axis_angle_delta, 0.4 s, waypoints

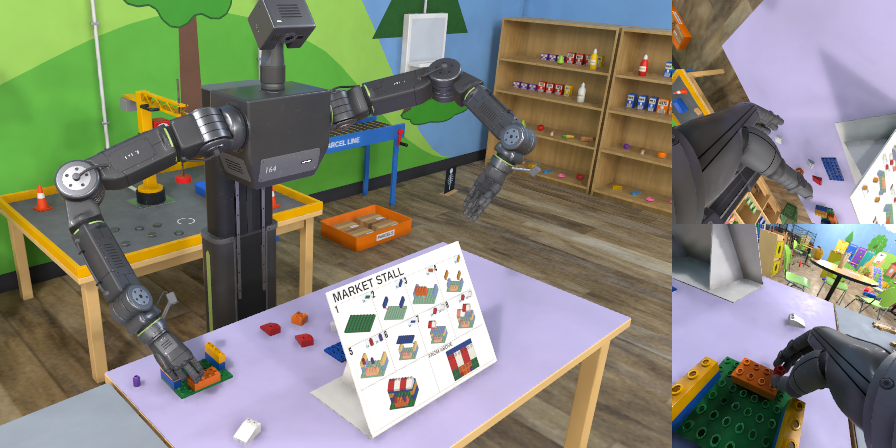R 321 -422 43, 4 41 -91, 100 -5 3, 9, tips 13 28 104, 20 50 105, 6 50 104, -8 34 49, -17 31 48. L 496 310 301, 2 -80 -60, 53 -50 69, 81, tips 13 10 103, 18 -89 104, 3 -90 105, -11 -90 102, -24 -88 86. Base. Camera 1355 -1003 865, -67 64 -37, 68 73 3

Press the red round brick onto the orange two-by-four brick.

right position: 0.0 -0.1 0.9; rotation: 0.61 -0.66 -0.44 0.5; gripper: 1.3; thumb: 0.0 -0.3 0.0; index: 0.0 0.3 0.0; middle: 0.0 0.3 0.0; ring: 0.0 0.0 0.0; little: 0.1 0.0 0.0
left position: 0.0 0.0 0.0; rotation: -0.42 -0.12 -0.90 0.7; index: 0.0 0.0 0.0; middle: 0.0 0.0 0.0
base: 0.0 0.0 0.0
